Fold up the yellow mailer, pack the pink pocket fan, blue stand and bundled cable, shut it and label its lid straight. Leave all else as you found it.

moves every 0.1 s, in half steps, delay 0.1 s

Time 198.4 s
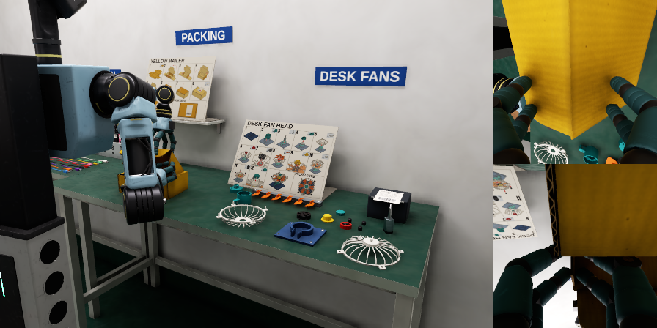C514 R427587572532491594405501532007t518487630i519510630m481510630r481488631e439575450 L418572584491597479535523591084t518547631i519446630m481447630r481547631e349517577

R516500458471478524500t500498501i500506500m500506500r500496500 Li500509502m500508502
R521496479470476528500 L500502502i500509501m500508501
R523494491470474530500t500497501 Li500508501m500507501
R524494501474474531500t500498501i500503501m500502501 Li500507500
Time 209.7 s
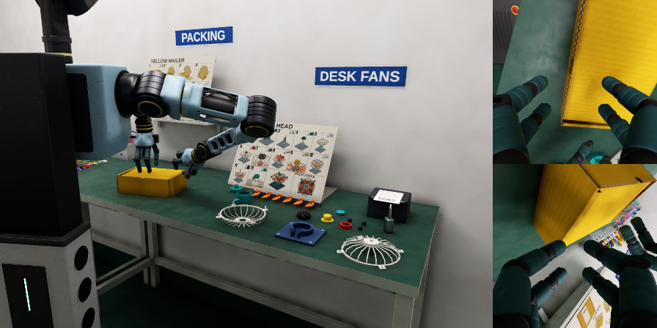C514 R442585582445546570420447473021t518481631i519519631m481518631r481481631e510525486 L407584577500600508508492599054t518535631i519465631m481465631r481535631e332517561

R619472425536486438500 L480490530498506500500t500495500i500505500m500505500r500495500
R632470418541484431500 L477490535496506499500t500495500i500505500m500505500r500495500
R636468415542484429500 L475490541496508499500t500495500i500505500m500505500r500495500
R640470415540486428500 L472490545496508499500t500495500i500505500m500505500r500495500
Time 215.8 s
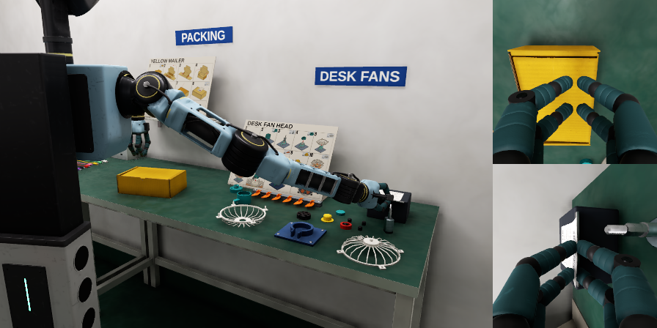C514 R608591515573532560483594470000t518496630i519508630m481505631r481493631e500544458 L391577607500600500526500597004t518510631i519490631m481490631r481510631e329516562

R495410495491500505500
R494412501491498507500
R495436505493498505500 L498500500
hold
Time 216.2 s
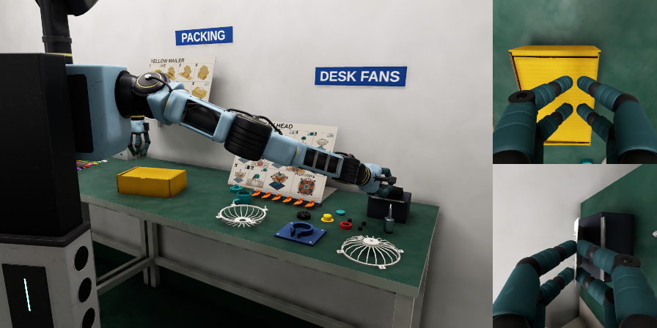C514 R608578514572537559480592466000t518496630i519508630m481505631r481493631e503529451 L391577607500600500526500597004t518510631i519490631m481490631r481510631e329516562

hold
hold
R496496498
hold
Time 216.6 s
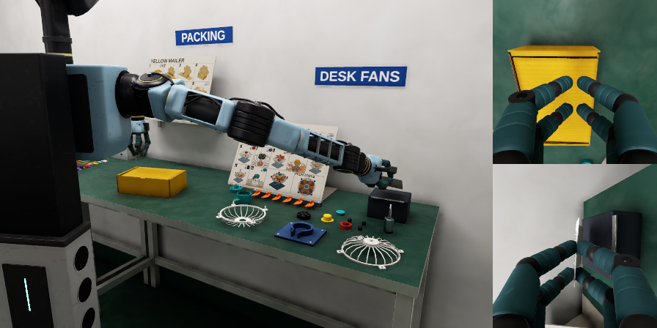C514 R608576515571538559479591465000t519496630i519508630m481505631r481493631e503527451 L391577607500600500526500597004t518510631i519490631m481490631r481510631e329516562

hold
hold
R464496513
R429496531498498500500
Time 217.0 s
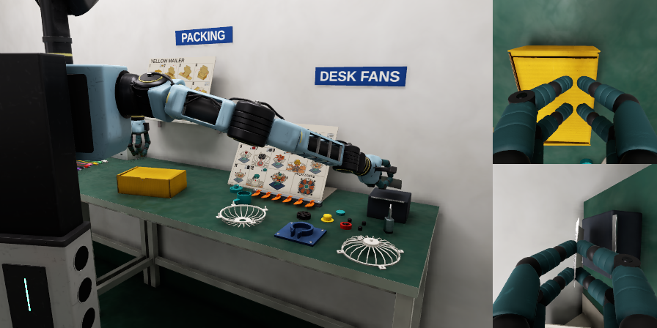C514 R607576515571538559480591465000t519496630i519508630m481505631r481493631e503527451 L391577607500600500526500597004t518510631i519490631m481490631r481510631e329516562

R391496550498496500500
R367494561
R352494568500494500500
R348496571500494502500
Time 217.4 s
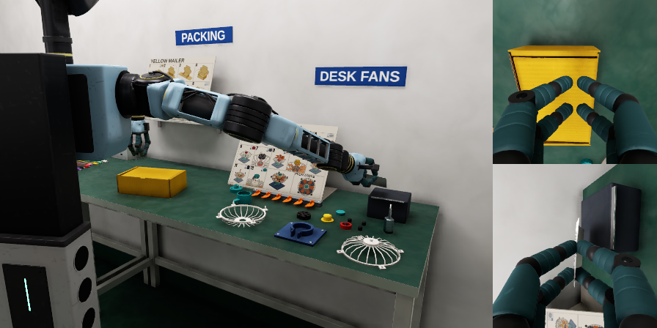C514 R592575522571539559480591464000t519496630i519508630m481505631r481493631e500522442 L391577607500600500526500597004t518510631i519490631m481490631r481510631e329516562

R346496571500492502500
R345496573
R346496571500494502500
R346496571500494502500
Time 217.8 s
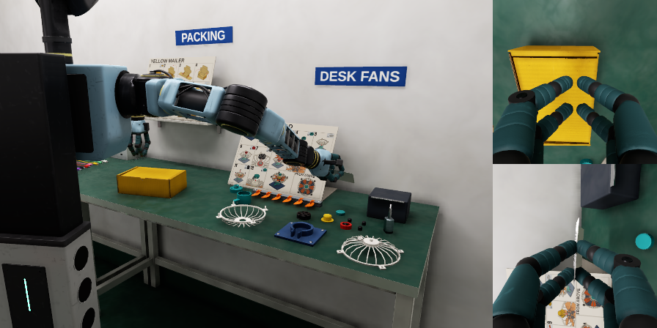C514 R568575533569539561481591463000t519496630i519508630m481505631r481493631e498518439 L391577607500600500526500597004t518510631i519490631m481490631r481510631e329516562

R346496571500492502500e514494520
R346496571e520502531
R346496571498492500500e527508544
R345496573e540500566
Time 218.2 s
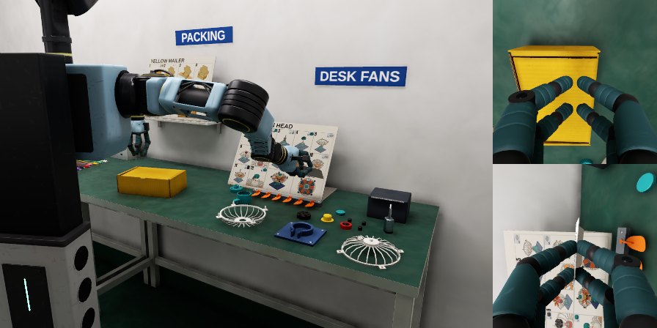C514 R545574544567540563481591462000t519496630i519508630m481505631r481493631e501517443 L391577607500600500526500597004t518510631i519490631m481490631r481510631e329516562

R346496571498494502500e547494591
R346496569498494502500e552486614
R344498565500494502500
R343498562500492502500
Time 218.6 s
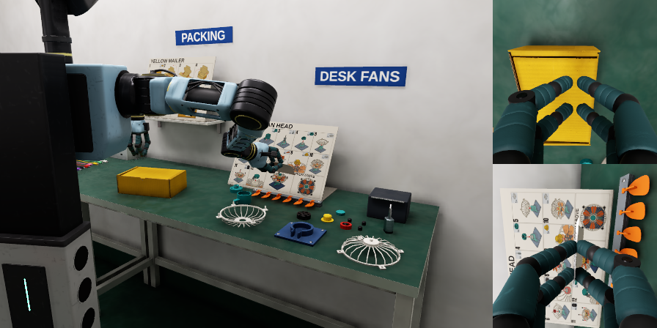C514 R521574555565541564482590461000t519496630i519508630m481505631r481493631e508516458 L391577607500600500526500597004t518510631i519490631m481490631r481510631e329516562

R341498558
R341496556498494500500
R340496552498494500500
R338498550498492500500e475514690
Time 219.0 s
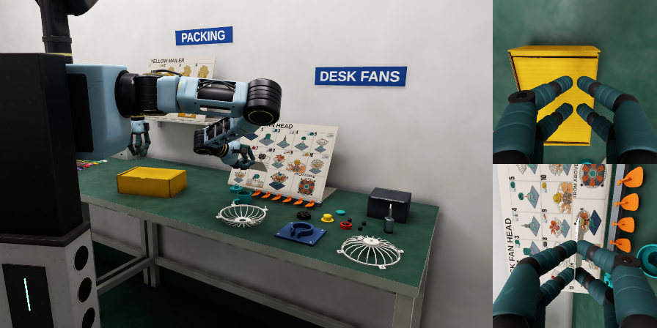C514 R497574565563541566483590460000t519496630i519508630m481505631r481493631e511518484 L391577607500600500526500597004t518510631i519490631m481490631r481510631e329516562

R337498545498492500500e453516690
R337496543498492500500e432520683
R336496539498494500500e413528670
R334496535498494502500e395526658
